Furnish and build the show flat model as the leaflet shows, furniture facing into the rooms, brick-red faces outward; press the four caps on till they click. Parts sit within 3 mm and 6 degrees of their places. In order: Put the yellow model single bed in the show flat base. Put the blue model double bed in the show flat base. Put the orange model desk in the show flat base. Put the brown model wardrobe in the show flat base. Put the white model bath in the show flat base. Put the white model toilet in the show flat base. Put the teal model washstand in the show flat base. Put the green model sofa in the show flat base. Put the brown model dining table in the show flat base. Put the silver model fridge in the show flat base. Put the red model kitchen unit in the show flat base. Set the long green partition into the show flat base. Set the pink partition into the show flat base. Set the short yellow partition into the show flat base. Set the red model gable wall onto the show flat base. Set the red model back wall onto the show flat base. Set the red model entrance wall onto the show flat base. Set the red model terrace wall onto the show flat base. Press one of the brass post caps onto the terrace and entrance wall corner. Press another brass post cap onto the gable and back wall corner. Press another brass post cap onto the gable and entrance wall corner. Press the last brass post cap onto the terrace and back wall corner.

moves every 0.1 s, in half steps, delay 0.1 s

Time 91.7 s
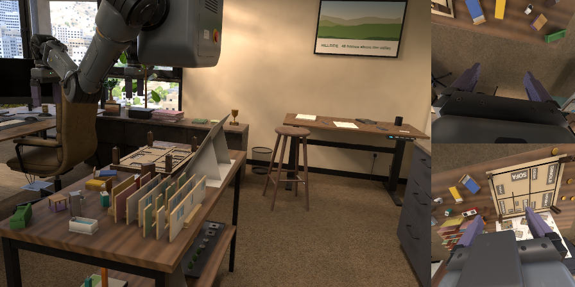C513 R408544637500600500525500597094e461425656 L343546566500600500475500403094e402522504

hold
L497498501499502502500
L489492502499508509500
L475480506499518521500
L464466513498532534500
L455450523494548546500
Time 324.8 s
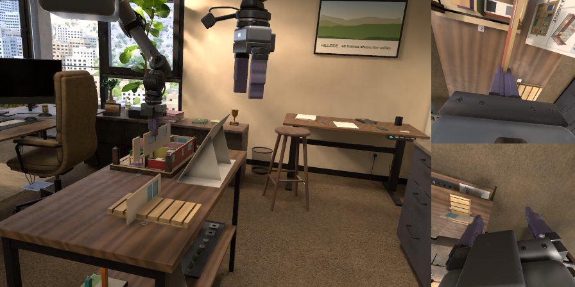C513 R518513427500600500523500403094e479394386 L437577592500600500597500476005e404464642

L453500598
L453498600
L453498598
L453500600
L451500599
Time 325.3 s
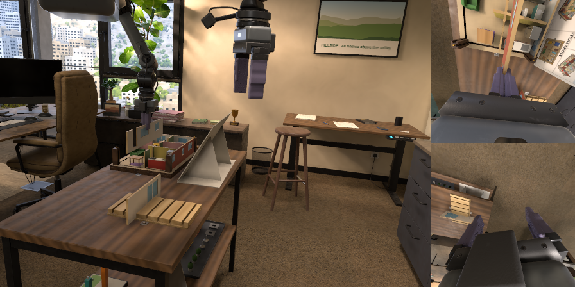C513 R518513427500600500523500403094e479394386 L424577619500600500597500475005e390446646

L453498600
L451498599
L453500598
L451500599
L454498599
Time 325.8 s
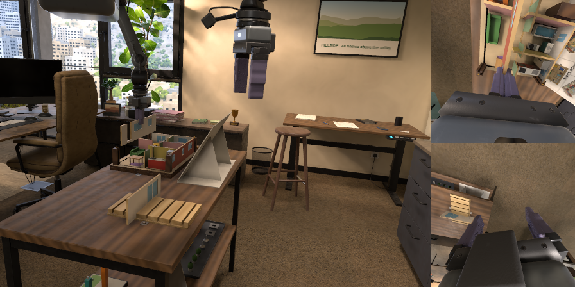C513 R518513427500600500523500403094e479394386 L411577647500600500597500475005e384437646

L455498597
L457502591
L466516573
L475528551
L487534525
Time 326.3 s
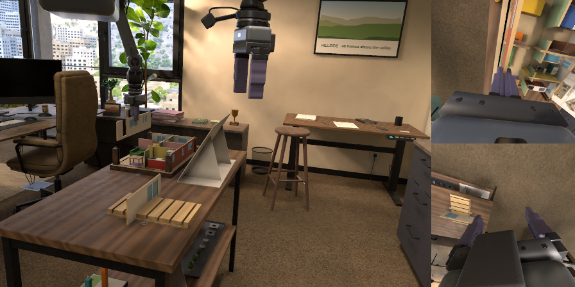C513 R518513427500600500523500403094e479394386 L400579670500600500597500476005e384438646

L495530511
L499520502
L500508500
hold
hold
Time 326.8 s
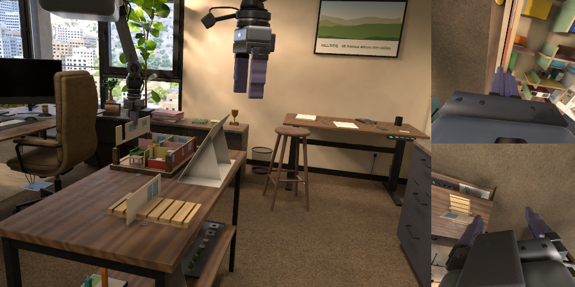C513 R518513427500600500523500403094e479394386 L399585672500600500597500476005e386445646

hold
L500506500
L500512500501500498500
L500514500
L500512500
L502510501
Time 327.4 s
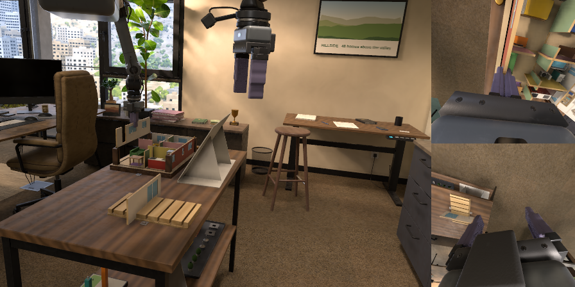C513 R518513427500600500523500403094e479394386 L399587672500600500597500476005e387447645

L500510500
L500510500
L500508500
hold
L499502502
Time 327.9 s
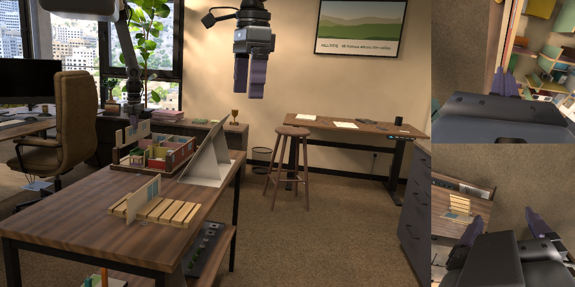C513 R518513427500600500523500403094e479394386 L399590672500600500597500475005e388449645

hold
L500500500
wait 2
L500510500
L500522500e515520498
L499532497
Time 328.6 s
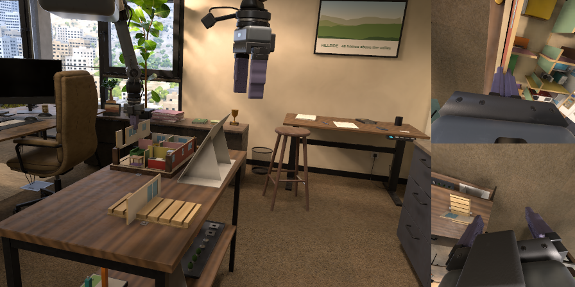C513 R518513427500600500523500403094e479394386 L399591673501600500597500475005e388451645

L502538501
L498544499
L498544499
L500538500
L500532500
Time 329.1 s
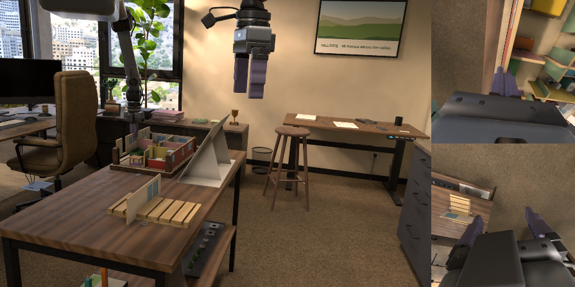C513 R518513427500600500523500403094e480394386 L399602672501600500597499476005e393462642

L499524502
L500518500
L500516500
L499514502
L500508500
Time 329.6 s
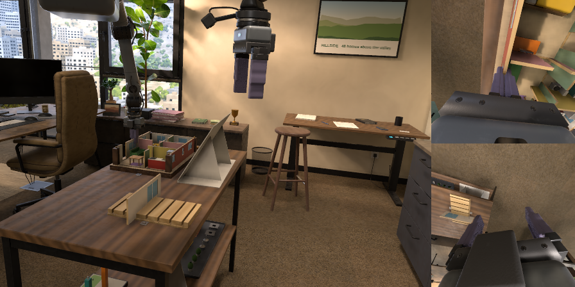C513 R518513427500600500523500403094e480394386 L399609672500600500597500475005e395469639

L500504500
hold
hold
L500502500500500500514
hold
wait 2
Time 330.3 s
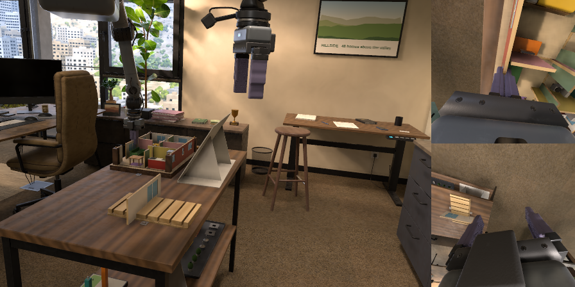C513 R518513427500600500523500403094e480394386 L399610672500600500597500475005e395471639

hold
hold
L500496500
L500484500
L502466501
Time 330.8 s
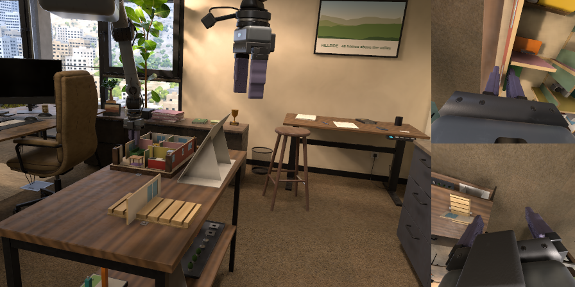C513 R518513427500600500523500403094e479394386 L399609672500600500597500475019e395471639

L500448500
L501438491499500502509
L505450470
L508472446
L511490419
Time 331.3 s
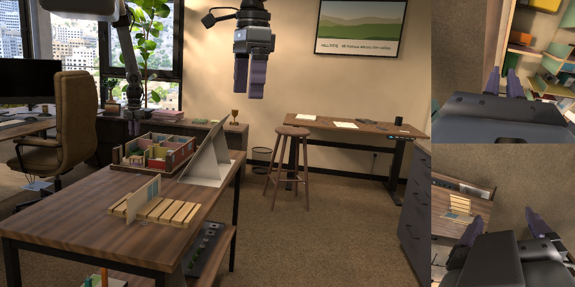C513 R518513427500600500523500403094e479394386 L399596668500600500597500475020e391456644

L513498404
L516500396
L515500394
L515500394
L515502394
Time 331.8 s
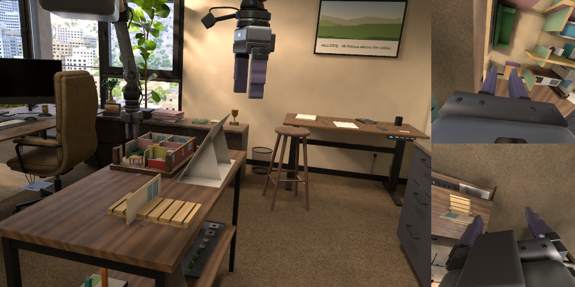C513 R518513427500600500523500403094e480394386 L403595641500600500597500475028e388451645

L515502394
L515500394
L515500394
L515500394
L515502394e521540489
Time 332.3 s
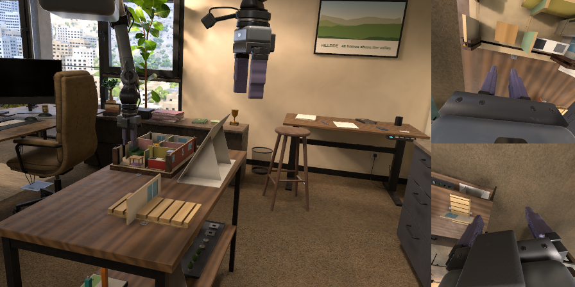C513 R518513427500600500523500403094e480394386 L408595612500600500597500475028e390457644

L514502395e525546487
L517500395e522550483
L515500394e521554478
L518500396e524558473
L523500396e527562468
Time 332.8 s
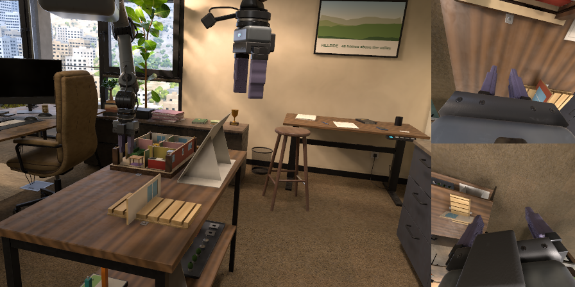C513 R518513427500600500523500403094e479394386 L412595582500600500597500475028e396470639

L531500399e533566462
L541500401
L552500407
L558500411
L563500415
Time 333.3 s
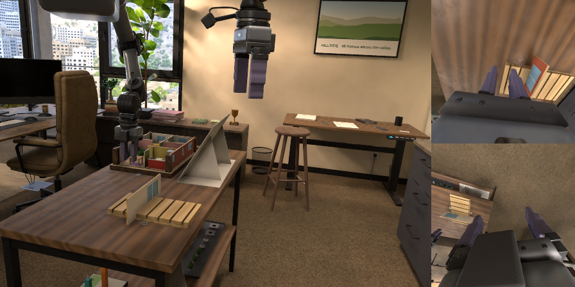C513 R518513427500600500523500403094e479394386 L423595556500600500597500475028e405488628

L567500417
L566500418
L564502422
L551512435
L537522452
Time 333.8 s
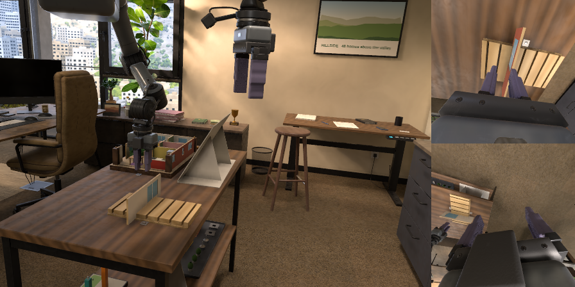C513 R518513427500600500523500403094e479394386 L441596533500600500597500475028e415504608

L520528475
L509526489
L503516499
hold
hold
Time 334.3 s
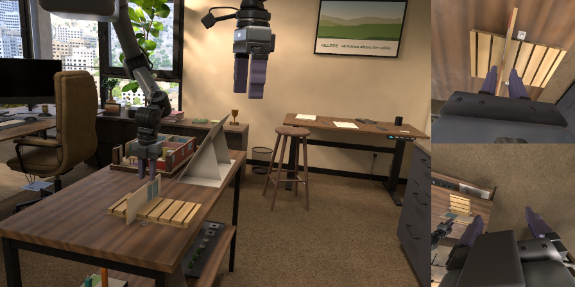C513 R518513427500600500523500403094e479394386 L445602528500600500597500475028e420508600

hold
hold
L500510500
L500522500
L500532500
L500538500
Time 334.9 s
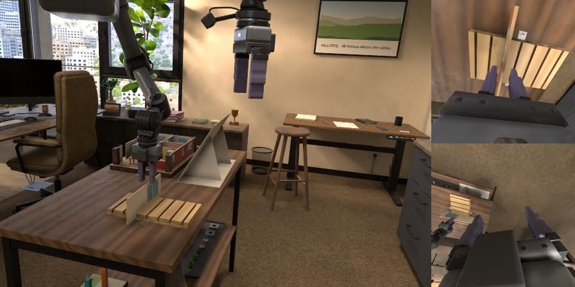C513 R518513427500600500523500403094e479394386 L445605528500600500597500475028e420508599

L499534502
L500524500
L500512500
hold
hold
